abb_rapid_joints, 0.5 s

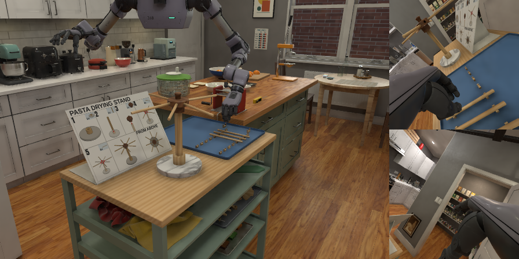R joints -22 48 135 -7 -40 60, 470 -345 450, 62 10 -78, 79 -9 61, 96, tips 15 -12 123, 26 105 124, 5 106 125, -16 106 122, -40 102 103. L joints -25 36 105 46 -42 -19, 343 404 116, -1 -2 -100, -93 37 0, 13, tips 14 -32 125, 22 -60 127, 5 -60 126, -11 -41 65, -27 -37 59. Torso joints 759. Base. Camera 1816 537 592, -92 -19 -34, -20 98 0
T_ROB_R: MoveAbsJ [-21.9,47.9,135.1,-6.8,-39.6,60.1], vmax, fine, tool0;
T_ROB_R: g_MoveTo 96.0;
T_ROB_R: Set_thumb [15.0,-12.1,123.1];
T_ROB_R: Set_index [25.9,105.4,124.4];
T_ROB_R: Set_middle [5.0,106.3,125.3];
T_ROB_R: Set_ring [-16.1,106.2,121.7];
T_ROB_R: Set_little [-39.7,102.0,103.2];
T_ROB_L: MoveAbsJ [-24.8,36.4,104.7,46.0,-42.0,-18.8], vmax, fine, tool0;
T_ROB_L: g_MoveTo 12.7;
T_ROB_L: Set_thumb [14.4,-32.3,124.5];
T_ROB_L: Set_index [21.5,-59.6,126.6];
T_ROB_L: Set_middle [5.0,-60.4,125.6];
T_ROB_L: Set_ring [-11.4,-40.5,65.5];
T_ROB_L: Set_little [-27.0,-37.4,59.1];
Set_torso [758.6];
Set_base [0.0,0.0,0.0];

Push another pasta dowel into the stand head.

T_ROB_R: MoveAbsJ [-21.8,47.7,135.1,-6.7,-39.6,59.8], vmax, fine, tool0;
T_ROB_R: Set_ring [-16.1,106.2,121.8];
T_ROB_L: MoveAbsJ [-31.0,30.3,97.7,52.2,-32.9,-37.9], vmax, fine, tool0;
T_ROB_L: g_MoveTo 20.7;
T_ROB_L: Set_thumb [14.7,-29.3,124.2];
T_ROB_L: Set_index [21.7,-64.5,125.6];
T_ROB_L: Set_middle [5.0,-64.6,125.1];
T_ROB_L: Set_ring [-11.4,-40.6,65.9];
T_ROB_L: Set_little [-27.2,-37.2,59.4];
Set_base [0.1,-0.1,0.0];
